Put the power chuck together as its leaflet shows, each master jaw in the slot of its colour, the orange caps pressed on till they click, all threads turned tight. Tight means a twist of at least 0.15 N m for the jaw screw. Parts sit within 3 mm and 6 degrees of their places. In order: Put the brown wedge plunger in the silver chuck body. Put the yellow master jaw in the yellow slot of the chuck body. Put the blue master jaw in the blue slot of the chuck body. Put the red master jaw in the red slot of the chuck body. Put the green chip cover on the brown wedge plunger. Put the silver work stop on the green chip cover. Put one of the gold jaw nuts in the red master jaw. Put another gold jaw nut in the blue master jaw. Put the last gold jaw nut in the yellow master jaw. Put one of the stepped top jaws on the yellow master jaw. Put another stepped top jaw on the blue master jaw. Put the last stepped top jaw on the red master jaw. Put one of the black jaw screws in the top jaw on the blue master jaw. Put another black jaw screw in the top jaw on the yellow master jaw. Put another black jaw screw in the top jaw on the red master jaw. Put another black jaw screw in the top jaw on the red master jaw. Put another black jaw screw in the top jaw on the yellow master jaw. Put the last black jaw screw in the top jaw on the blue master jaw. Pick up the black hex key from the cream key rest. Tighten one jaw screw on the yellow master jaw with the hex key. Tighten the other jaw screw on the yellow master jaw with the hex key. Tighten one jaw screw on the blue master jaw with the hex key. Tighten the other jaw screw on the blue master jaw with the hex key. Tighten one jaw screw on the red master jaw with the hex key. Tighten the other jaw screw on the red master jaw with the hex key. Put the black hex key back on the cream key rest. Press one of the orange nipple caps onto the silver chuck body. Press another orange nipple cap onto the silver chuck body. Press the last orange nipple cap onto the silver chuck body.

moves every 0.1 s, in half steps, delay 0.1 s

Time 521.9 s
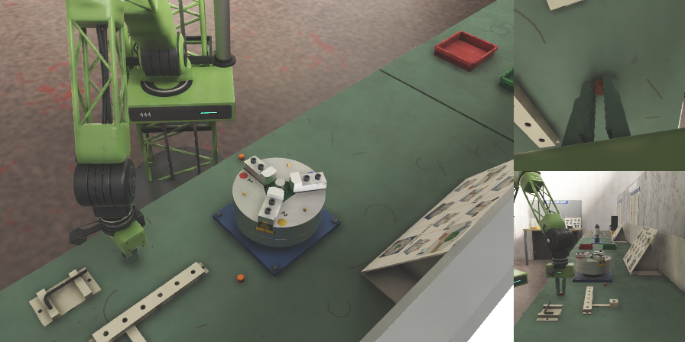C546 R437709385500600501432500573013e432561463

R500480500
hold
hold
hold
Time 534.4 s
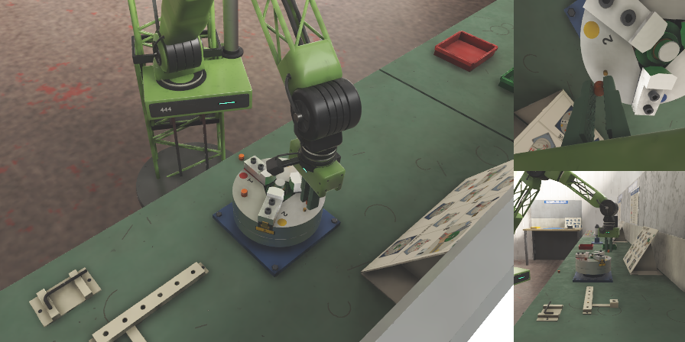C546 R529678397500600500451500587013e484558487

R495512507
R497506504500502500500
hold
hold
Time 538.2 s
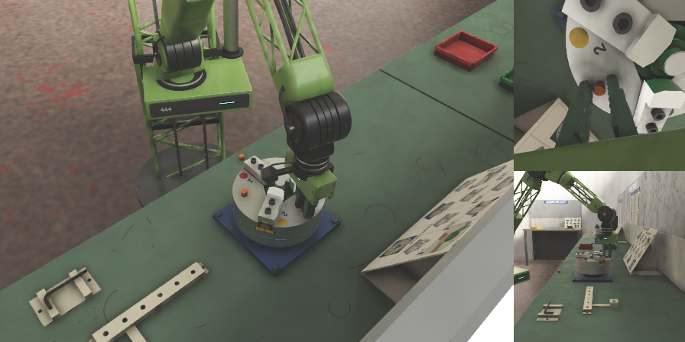C546 R528685399501600500453501588021e484559486

R492446517
R481448536500500500505
R464466568
R450484594500500500504
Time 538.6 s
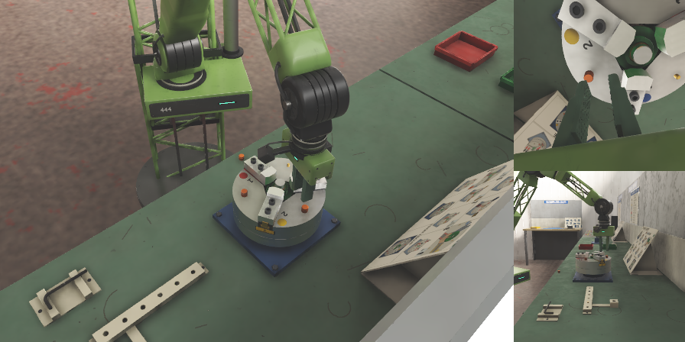C546 R525675404501600499453501588026e480554492

R444494607
R442500607502500500503
R442502607
R442508607502500502500
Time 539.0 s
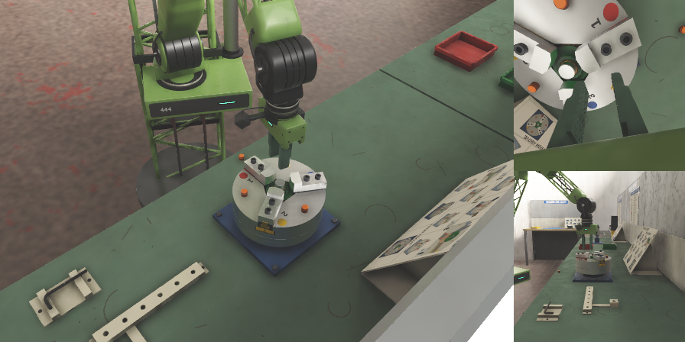C546 R513674427501600499453501588032e472543508

R445526603
R448548596
R456570585
R461582575502502500503
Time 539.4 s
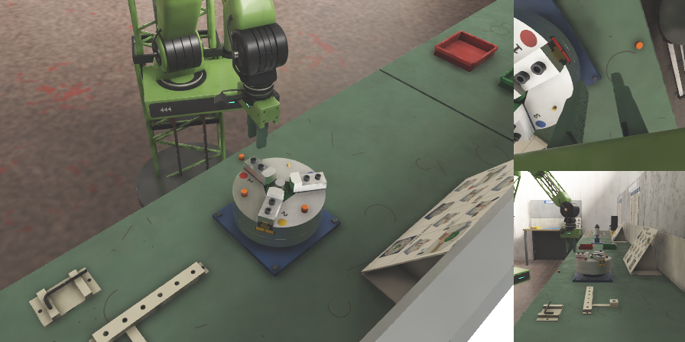C546 R501681448501600499453501588032e465537521

R467590564
R468586556
R475566545
R484544530
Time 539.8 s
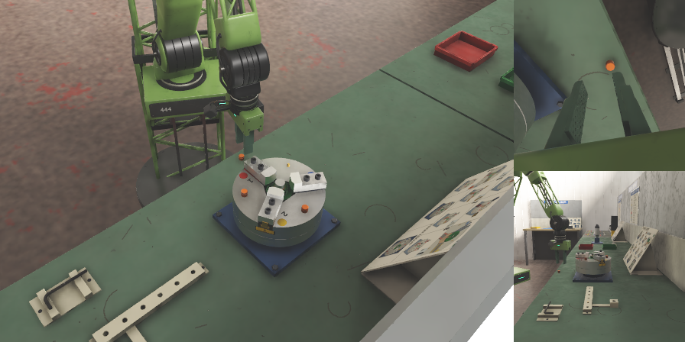C546 R494699461501600500454500589035e467538518

R494520513
R497506504
R500500500
hold
R500502500500500500493
R500514500
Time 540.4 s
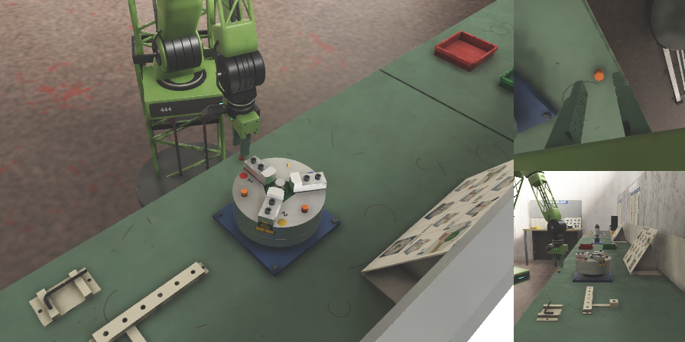C546 R493704464501600500454500589035e468539515

R502528500500498502490
R502532500
R500530500
R498524500
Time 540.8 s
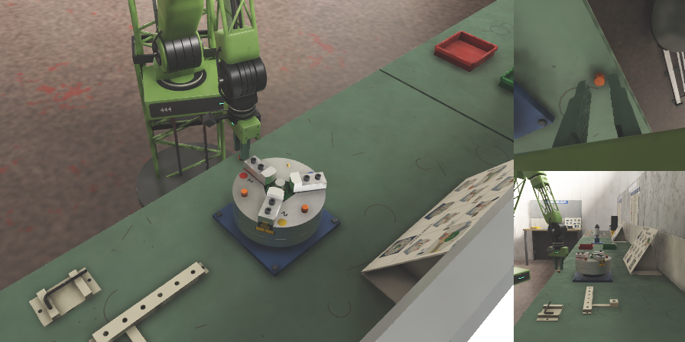C546 R493708464500600500453500588025e470542511

R500520500
R500510500
hold
hold
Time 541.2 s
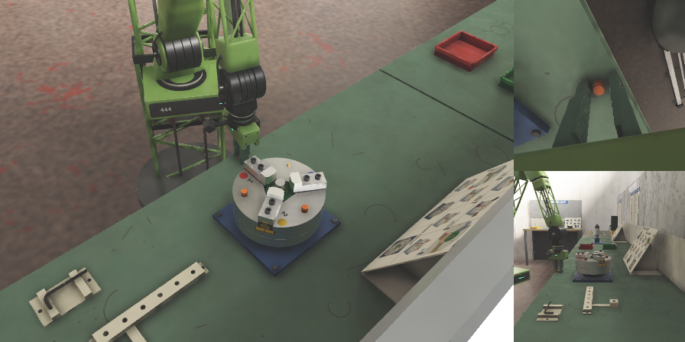C546 R493712464500600500453500588025e472544507

R500500500500500500476
hold
hold
hold
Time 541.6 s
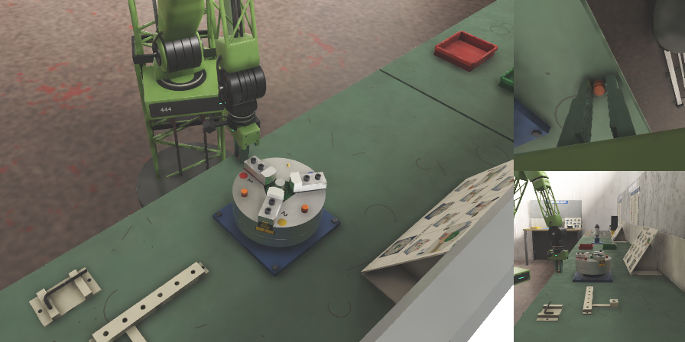C546 R493712464500600500453500588013e472544507

hold
hold
R500492500
R500478500
R500466500
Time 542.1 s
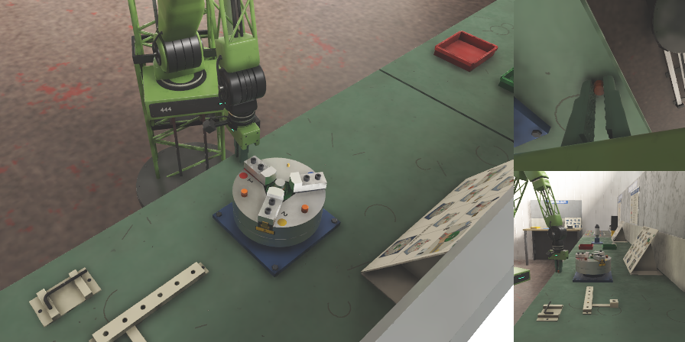C546 R493712464500600500453500588013e472543507

R500466500
R500476500
R500488500
hold
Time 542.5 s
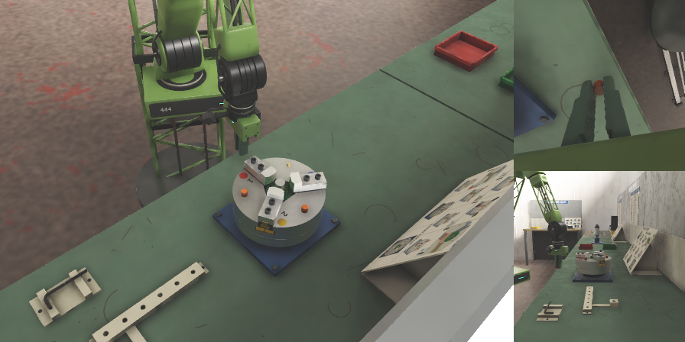C546 R493705464500600500453500588013e469540513

R500500500
hold
R505488495
R512470486
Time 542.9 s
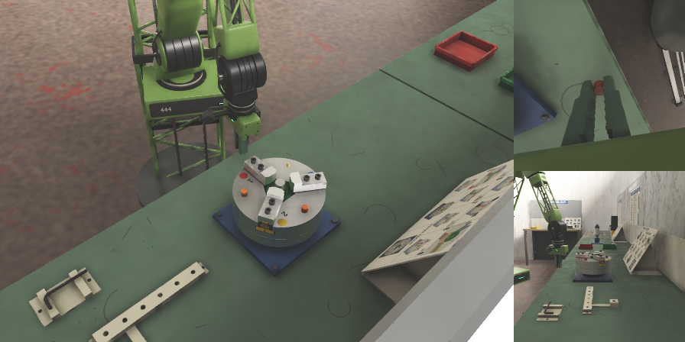C546 R493705464500600500453500588013e469540514

R524442473
R537416457
R551410439
R566424423
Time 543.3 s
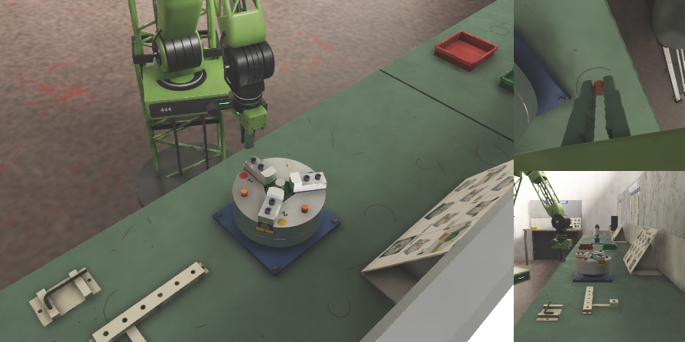C546 R498693458500600500453500588013e467537520

R576448410
R578470404
R571488415
R553498439
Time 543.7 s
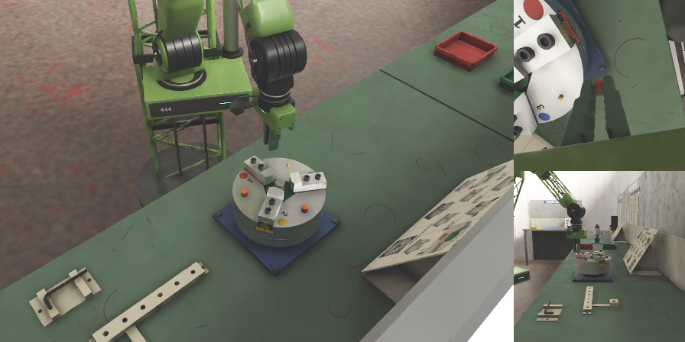C546 R513680440499600500453499588013e472540515

R531498466498500498500
R515500482
hold
hold
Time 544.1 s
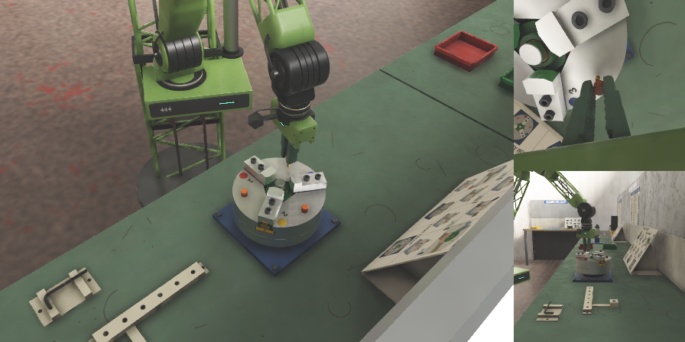C546 R521680431500600500453500588013e476544509

hold
R500502500
R500508500
R500512500
R498512500
